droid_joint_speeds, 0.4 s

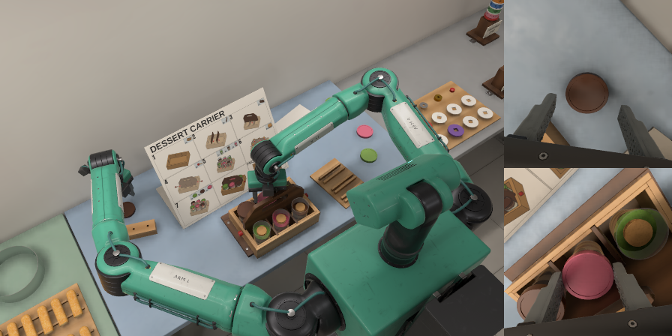R joints 97 14 -101 105 -87 80 119, 486 37 91, 2 -1 -100, -47 -88 0, 58. L joints 90 41 -100 57 -85 80 -134, 747 417 51, 1 0 -100, 51 -86 1, 73. Torso joints 563. Base. Camera -158 456 1280, 52 -30 -80, -53 -84 -3

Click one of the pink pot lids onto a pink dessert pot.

[0.05, 0.01, 0.04, 0.01, 0.05, 0.04, 0.00, 0.56, 0.00, 0.01, 0.00, 0.02, 0.00, 0.00, 0.01, 0.33, -0.001, 0.000, 0.000, 0.000]
